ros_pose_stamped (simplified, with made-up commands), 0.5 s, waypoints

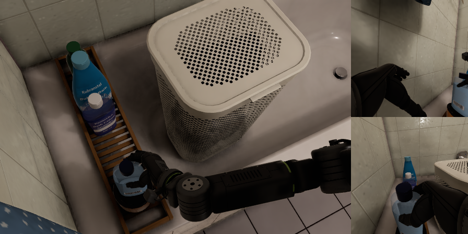R 510 -309 237, 70 9 -71, 13 -99 1, 37, tips 13 14 104, 18 64 105, 3 65 105, -11 64 102, -23 60 92. L 420 -25 287, 39 -73 -56, -90 -17 -40, 81, tips 13 10 103, 18 -89 104, 3 -89 105, -11 -90 102, -24 -88 86. Camera 423 -74 1040, -2 -43 -90, -100 -2 3
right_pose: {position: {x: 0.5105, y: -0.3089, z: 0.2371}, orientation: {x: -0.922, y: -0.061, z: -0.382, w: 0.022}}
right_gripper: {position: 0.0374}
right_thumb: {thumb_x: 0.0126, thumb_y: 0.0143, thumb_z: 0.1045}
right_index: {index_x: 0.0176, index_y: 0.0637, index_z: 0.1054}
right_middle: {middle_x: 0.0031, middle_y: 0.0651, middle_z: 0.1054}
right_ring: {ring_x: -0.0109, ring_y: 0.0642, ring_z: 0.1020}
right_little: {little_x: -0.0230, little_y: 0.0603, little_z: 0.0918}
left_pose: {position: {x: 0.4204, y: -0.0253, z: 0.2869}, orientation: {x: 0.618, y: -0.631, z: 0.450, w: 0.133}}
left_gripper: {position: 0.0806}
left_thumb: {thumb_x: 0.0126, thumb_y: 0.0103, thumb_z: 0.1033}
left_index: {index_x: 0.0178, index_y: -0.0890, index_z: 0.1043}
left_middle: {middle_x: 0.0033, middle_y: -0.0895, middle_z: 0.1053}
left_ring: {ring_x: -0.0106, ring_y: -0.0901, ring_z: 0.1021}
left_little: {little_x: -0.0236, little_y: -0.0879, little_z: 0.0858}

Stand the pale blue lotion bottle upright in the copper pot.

right_pose: {position: {x: 0.5105, y: -0.3089, z: 0.1771}, orientation: {x: -0.922, y: -0.062, z: -0.382, w: 0.026}}
right_gripper: {position: 0.0234}
right_thumb: {thumb_x: 0.0137, thumb_y: 0.0443, thumb_z: 0.0955}
right_index: {index_x: 0.0168, index_y: 0.0469, index_z: 0.1020}
right_middle: {middle_x: 0.0034, middle_y: 0.0555, middle_z: 0.1031}
right_ring: {ring_x: -0.0105, ring_y: 0.0601, ring_z: 0.1014}
right_little: {little_x: -0.0229, little_y: 0.0602, little_z: 0.0918}
left_pose: {position: {x: 0.4196, y: -0.0258, z: 0.2876}, orientation: {x: 0.617, y: -0.631, z: 0.451, w: 0.133}}
